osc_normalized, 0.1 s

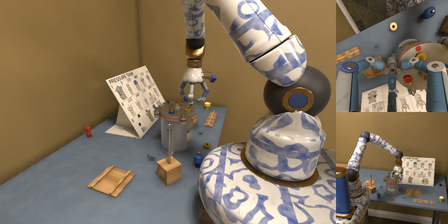R 333 -329 180, 0 2 -100, 81 58 1, 40, tips 0 -28 133, 24 14 132, -24 14 133. Base. Camera 179 435 453, 30 -87 -38, -95 -33 0

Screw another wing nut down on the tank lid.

[0.000, 0.000, 0.000, 0.000, 0.000, 0.000, 0.43, 0.000, 0.000, 0.000, 0.000, 0.000, 0.000, 0.000, 0.000, 0.000, 0.000, 0.000, 0.000]
